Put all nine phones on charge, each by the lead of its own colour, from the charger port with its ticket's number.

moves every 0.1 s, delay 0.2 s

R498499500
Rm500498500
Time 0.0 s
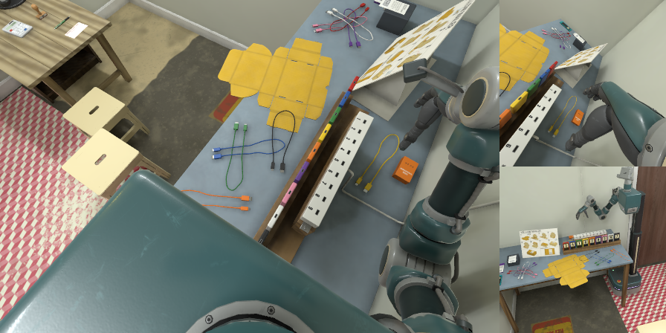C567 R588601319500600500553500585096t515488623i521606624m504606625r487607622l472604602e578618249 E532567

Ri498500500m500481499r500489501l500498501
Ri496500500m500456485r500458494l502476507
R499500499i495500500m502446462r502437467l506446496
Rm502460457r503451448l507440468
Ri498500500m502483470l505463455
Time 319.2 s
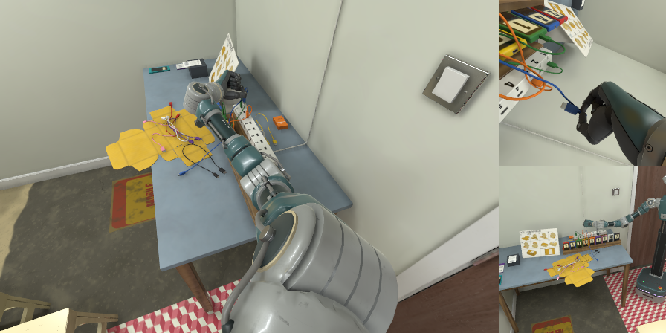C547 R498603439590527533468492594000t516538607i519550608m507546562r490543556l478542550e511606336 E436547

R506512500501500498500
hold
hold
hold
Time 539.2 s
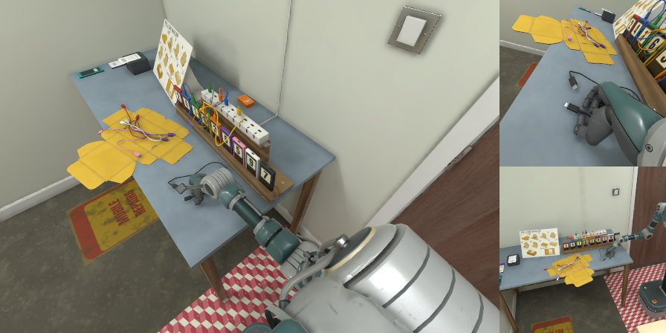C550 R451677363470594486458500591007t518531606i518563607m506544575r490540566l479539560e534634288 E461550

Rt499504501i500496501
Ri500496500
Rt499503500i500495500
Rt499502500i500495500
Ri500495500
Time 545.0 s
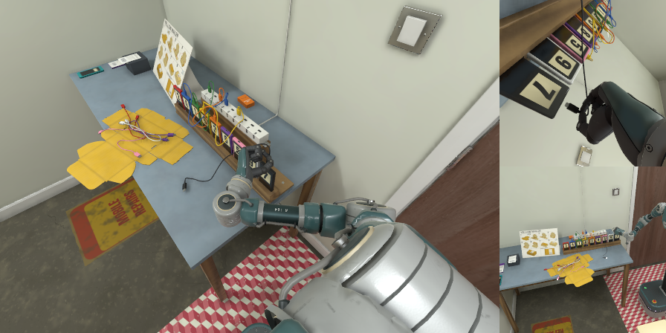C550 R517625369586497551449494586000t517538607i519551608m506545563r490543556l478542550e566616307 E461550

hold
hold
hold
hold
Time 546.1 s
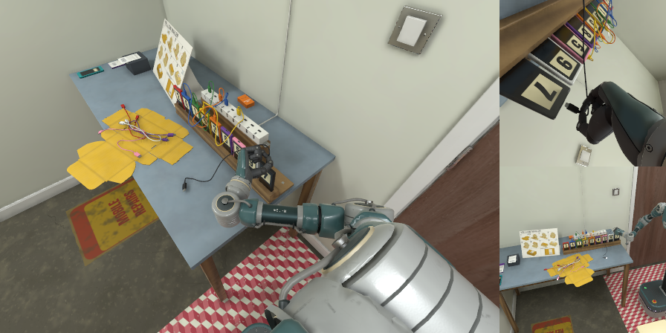C550 R517626369586497551449494586000t517538607i519551608m506545563r490543556l478542550e566616307 E461550

R499502496506501496500t502510494i502491494e496511487
R500502498t502509495i502492495e498507490
R500505499e499506491
R500506499e499505492
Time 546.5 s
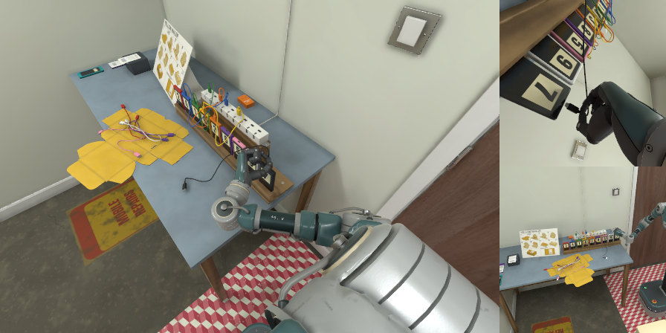C550 R516626368586489550449490586000t517538607i519551608m506545563r490543556l478542550e564621302 E461550

R500505499e499504495
Rt502511494i502490494
Rt503513492i503489492
Rt503515491i503487491
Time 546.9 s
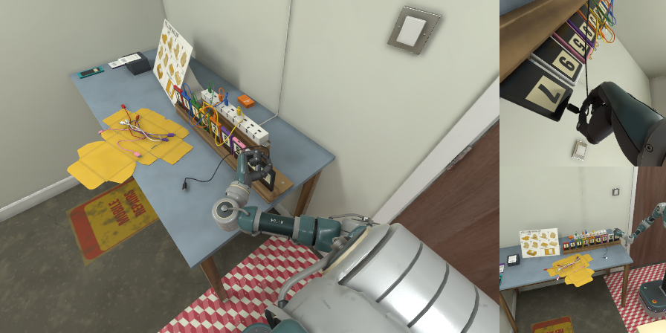C550 R516627369586489549450489586000t516538607i519551608m506545563r490543556l478542550e564622300 E461550

Rt503516490i503486489
R499501498t504519488i504484487
R499497498
R499492497
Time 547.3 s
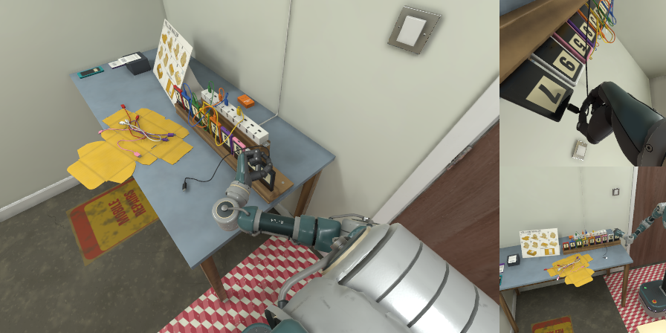C550 R516627369586489549450489586000t516538607i519551608m506545563r490543556l478542550e564622300 E461550

R499491498500500501500t503517489i503485489
Rt503515490i503486490
R500498498t502510494i502490494m500501499
Rt502509494i502491494
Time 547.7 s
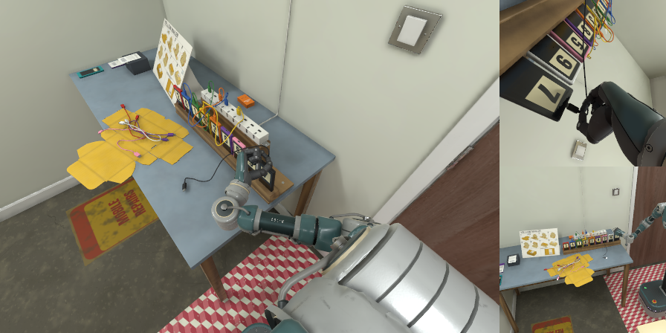C550 R516625368586490550449489586000t517539607i519551608m506545563r490543556l478542550e564622300 E461550

hold
hold
R499499498501502500500t502510495m500499501
R498500498501504501500e490507495
R498501499501504501500e490509491
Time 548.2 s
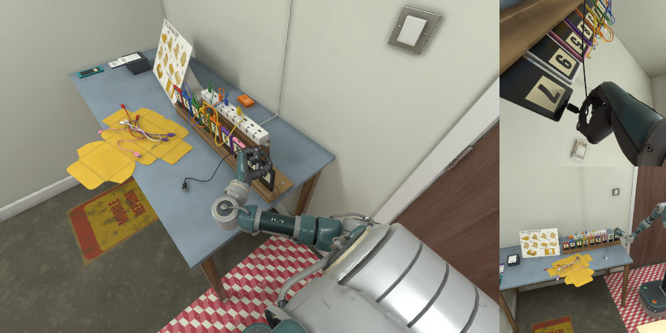C550 R516625368586490549450489586000t517538607i519551608m506546562r490543556l478542550e564622300 E461550

R500503499500502500500
R501505498
R501506499
R500504499
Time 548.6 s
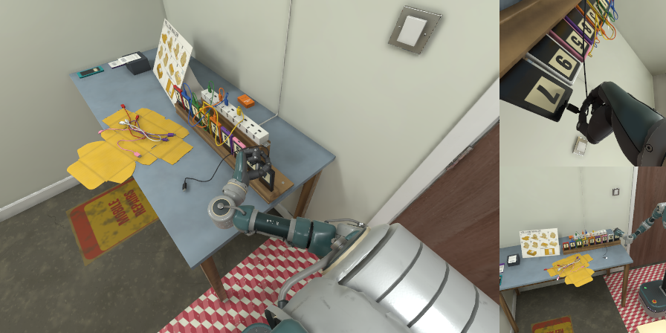C550 R516626368588490546454488588000t516538607i519551608m506545563r490543556l478542550e561625297 E461550

Rt502511494
Rt503512492i503489492
Rt503514491i503487491
Rt503516490i503486490
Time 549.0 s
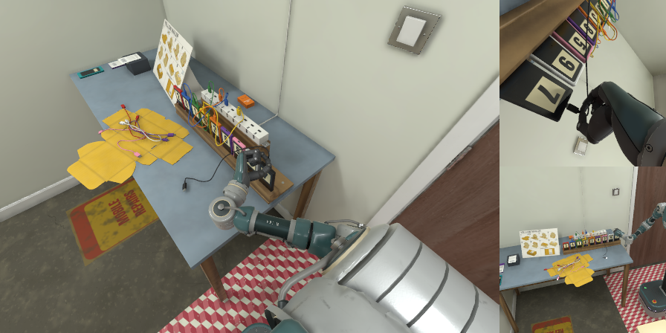C550 R516628368588490546454488588000t516538607i519551608m506545563r490543556l478542550e561625297 E461550

Rt504517489i504485488
R499501498t504519488i504483487
R500496498
R500492499
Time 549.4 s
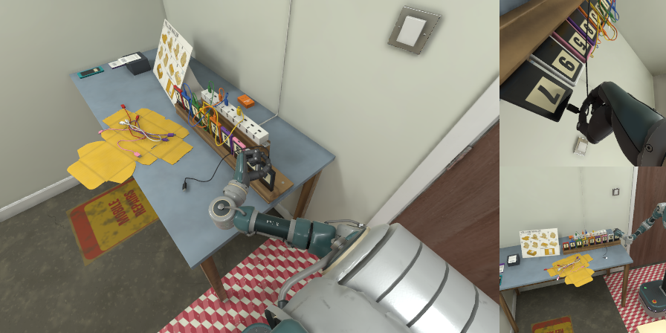C550 R516628368588490546454488588000t516538607i519551609m506545563r490543556l478542550e561625297 E461550

R501491499500500500500t504519487
hold
R500498498
hold
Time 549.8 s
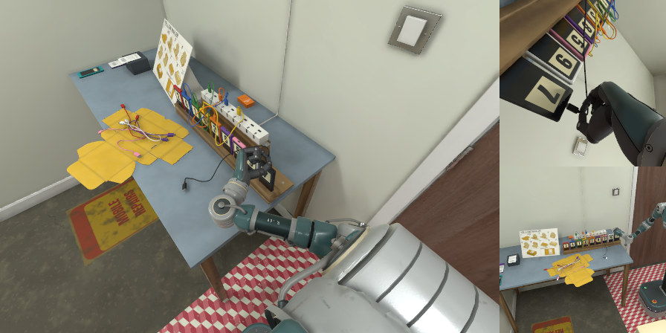C550 R516625368588491546453489588000t517539607i519551608m506545563r490543556l478542550e561624297 E461550

hold
R498500498500502501500
R498501498500504501500
R498502498
R500502498500502500500
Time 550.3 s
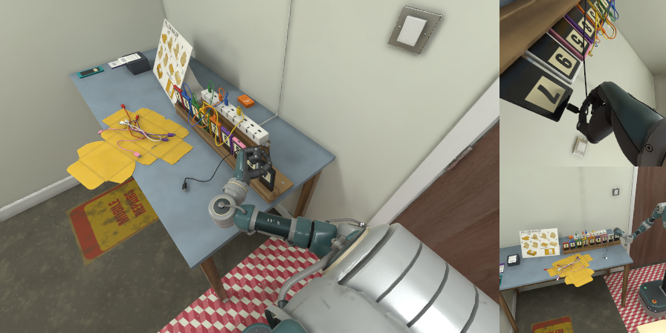C550 R516626368589491544455489589000t517539607i519551608m506545563r490543556l478542550e559625297 E461550

R500505498
R500506499
hold
R500503498
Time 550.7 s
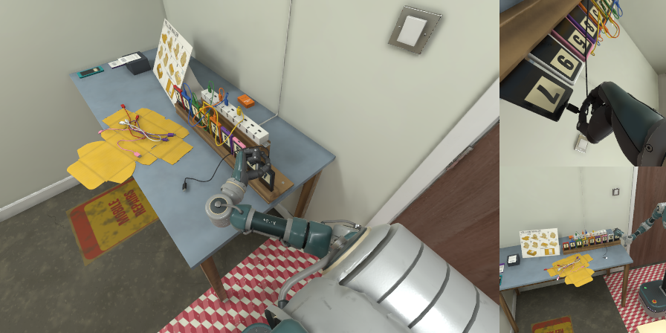C550 R516627368590492542458489590000t517539607i519551608m506545563r490543556l478542550e558626297 E461550

hold
hold
R499504498
R499505498
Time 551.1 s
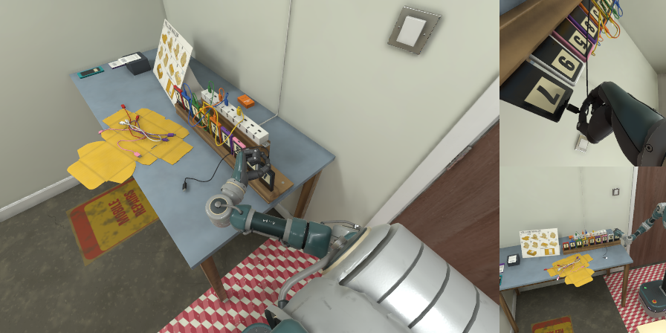C550 R516628368590491542458488590000t516539607i519551608m506545563r490543556l478542550e558626297 E461550

R499505498
R500505498
hold
hold
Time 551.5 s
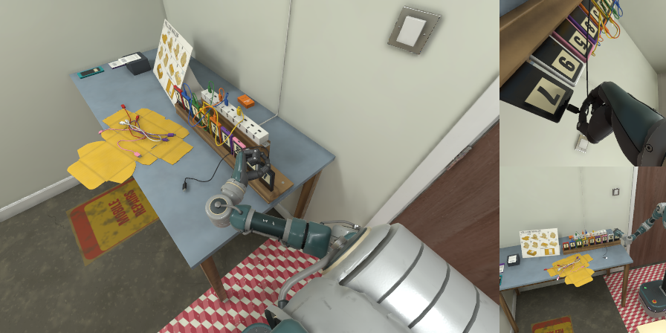C550 R516628368590491542458488590000t516539608i519551609m506545563r490543556l478542550e558626297 E461550

R499504498494500497500
R499503497489500495500
R500504497491500496500
R500506497
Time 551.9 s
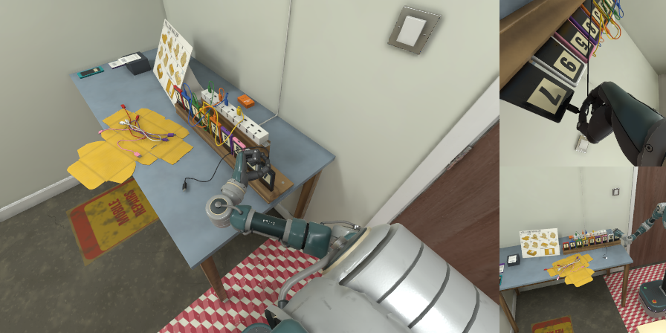C550 R516628368590491542457493590000t516539608i519551609m506545563r490543556l478542550e558626297 E461550

R500506497498500499500
R500507497
R500507498
R500507498
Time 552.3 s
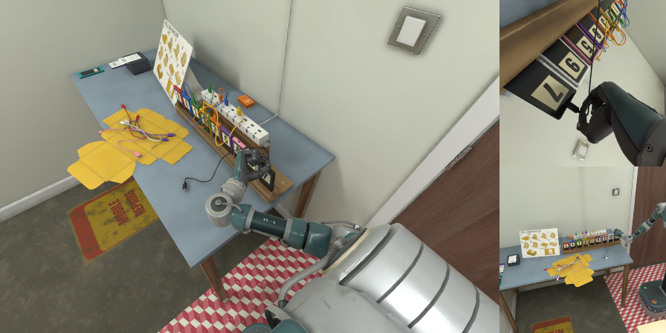C550 R516629368590491543457500590000t516539608i519551609m506545563r490543556l478542550e558626297 E461550

hold
hold
R499506496498500503500
R498506495496500506500
R499507495495500507500
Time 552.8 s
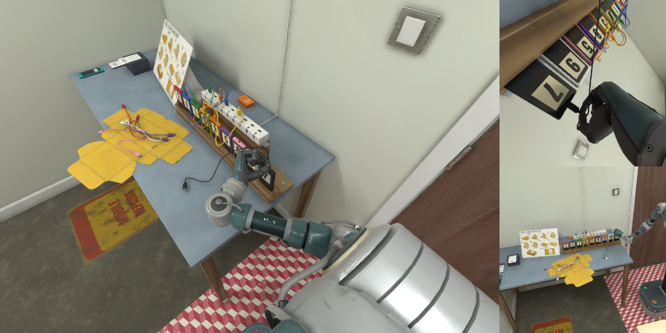C550 R516629368590493543457499590000t516539608i519551609m506545563r490543556l478542550e558626297 E461550

R500508496495500507500
R500510496
R500511496
hold
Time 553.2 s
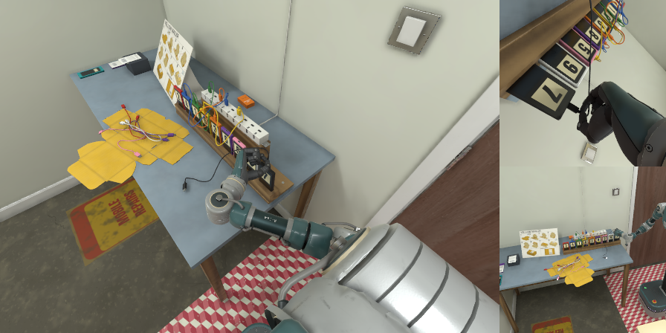C550 R516629368590503543457499590000t515539608i519551609m506545563r490543556l478542550e558626296 E461550

hold
hold
R500507496497500503500
R499506495495500506500
R499507495495500507500
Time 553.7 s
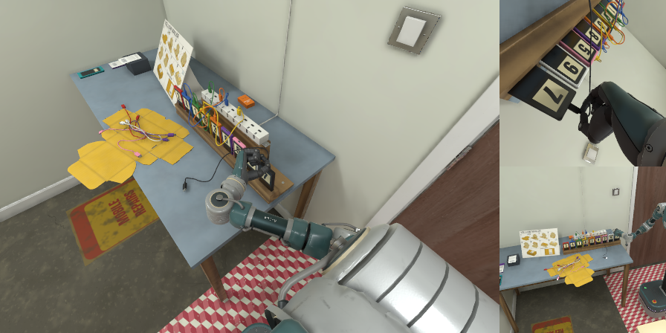C550 R516630368590503543457499590000t513539608i519552609m506545563r490543556l478542550e558627296 E461550

R500509495495500506500
R500511495496499504500
R500512495
R500512495498500500500
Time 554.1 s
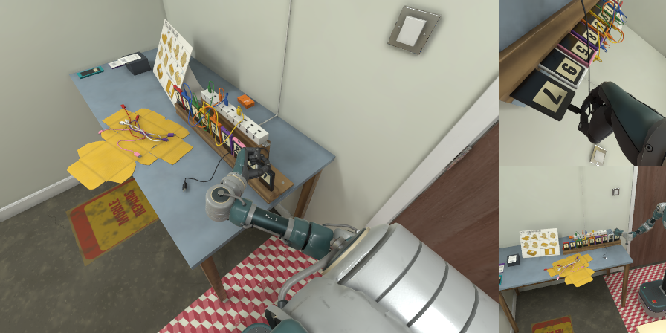C550 R516630368590515542458500591000t513539607i519552610m506545563r490543556l478542550e558627295 E461550

hold
hold
R500508496
R500504497t508518488i505481485
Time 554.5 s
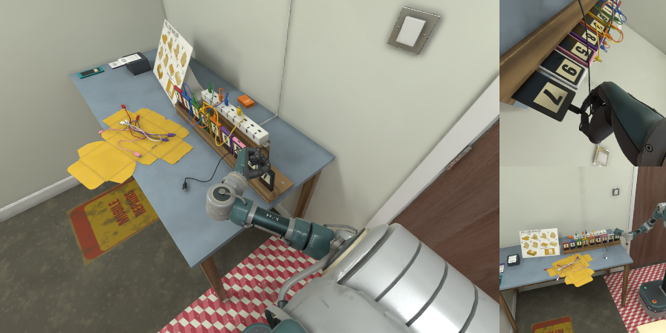C550 R516631368589515542457499590000t512540607i519552610m506545563r490543556l478542550e558627295 E461550

R500502498t507512491i503488489m500500502r500499502l501499502
R500500498t506501497i501501495m500500505r500498505l501497504
R500499498t505493499i499510498m500498508r500496507l500499505
Rt505491501i499511499m500499508r500498507l500498507
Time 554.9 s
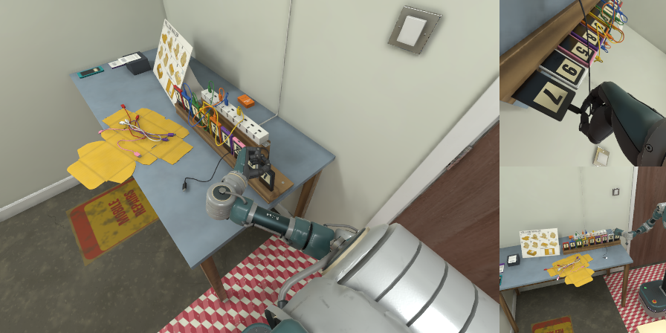C550 R516630367589516542458500591000t512539607i519552609m506545564r490543557l479541552e558627294 E461550

Rt502491501i498509501
Rt500496501i499503501r500501503
Rt500499500m500500502
Rt500501500r500500501
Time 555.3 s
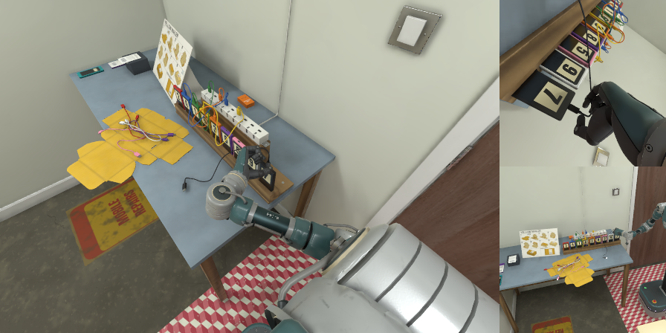C550 R516630367589516542457501590008t518530607i518564608m506543573r490541566l478539559e558627294 E461550

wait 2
R494490496
R488480493500500501500e487505499
R483469491498500506500e475511491
R481463491495500511500e463515486
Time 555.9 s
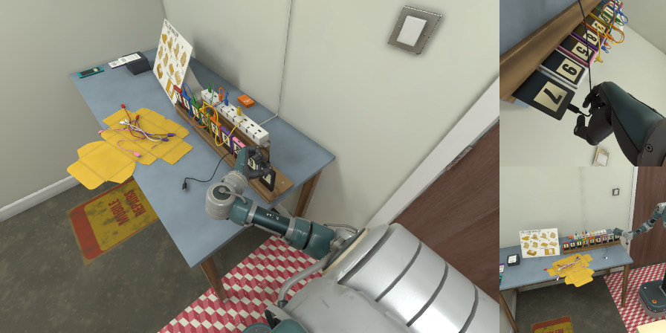C550 R514628366589516542457501590007t518531607i518564608m506543574r490540566l478539559e556628294 E461550

R483462491493500518500e454515484
R487466493491500522500e453510491
R491471495491500523500
R494476496491500520500
